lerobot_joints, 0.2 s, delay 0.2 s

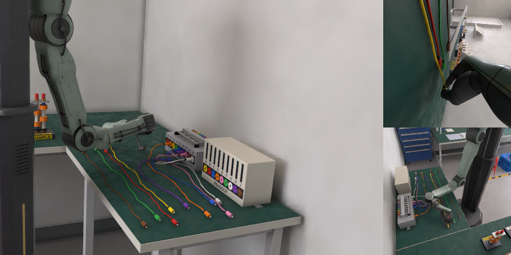R joints 6 12 85 67 -104 -156, 544 180 33, 48 70 -53, -81 58 4, 0, tips 19 44 148, 21 70 150, 8 52 82, -13 48 73. Torso joints 639. Base. Camera -918 -1265 663, 80 54 -26, 58 -81 8
{"j1.pos": 5.5, "j2.pos": 11.7, "j3.pos": 85.1, "j4.pos": 67.4, "j5.pos": -104.0, "j6.pos": -155.7, "grip.pos": 0, "thumb_x.pos": 19.3, "thumb_y.pos": 44.0, "thumb_z.pos": 147.9, "index_x.pos": 21.4, "index_y.pos": 69.6, "index_z.pos": 150.3, "middle_x.pos": 8.2, "middle_y.pos": 52.2, "middle_z.pos": 82.3, "ring_x.pos": -13.5, "ring_y.pos": 48.4, "ring_z.pos": 73.4, "t1.pos": 639.4, "forward.pos": 0.0, "left.pos": 0.0, "turn_left.pos": 0.0}

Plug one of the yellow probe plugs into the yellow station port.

{"j1.pos": 10.8, "j2.pos": 15.3, "j3.pos": 90.4, "j4.pos": 64.6, "j5.pos": -105.8, "j6.pos": -151.4, "grip.pos": 0, "thumb_x.pos": 20.3, "thumb_y.pos": 49.4, "thumb_z.pos": 146.1, "index_x.pos": 22.4, "index_y.pos": 61.6, "index_z.pos": 148.3, "middle_x.pos": 8.2, "middle_y.pos": 53.4, "middle_z.pos": 76.7, "ring_x.pos": -13.6, "ring_y.pos": 50.3, "ring_z.pos": 68.5, "t1.pos": 639.5, "forward.pos": -0.1, "left.pos": 0.0, "turn_left.pos": 0.0}
